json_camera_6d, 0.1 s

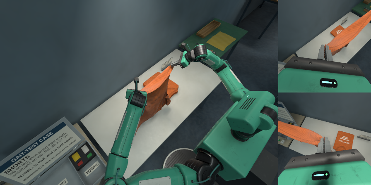R 237 -198 1050, -63 21 75, 32 -80 50, 3. L -22 -9 911, -6 -24 97, 98 15 10, 4. Base. Camera 2240, -4 -56 -82
{"right": {"position": [0.237, -0.198, 1.050], "rotation": [-0.707, -0.556, -0.437, 0.321, -0.803, 0.502], "gripper": 0.003}, "left": {"position": [-0.022, -0.009, 0.911], "rotation": [0.169, -0.960, -0.223, 0.984, 0.150, 0.099], "gripper": 0.004}, "base": [0.000, 0.000, 0.000]}

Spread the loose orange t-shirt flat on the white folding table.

{"right": {"position": [0.235, -0.217, 1.026], "rotation": [-0.697, -0.530, -0.484, 0.271, -0.819, 0.506], "gripper": 0.005}, "left": {"position": [-0.025, -0.025, 0.888], "rotation": [0.147, -0.958, -0.245, 0.987, 0.126, 0.100], "gripper": 0.000}, "base": [0.000, 0.000, 0.000]}
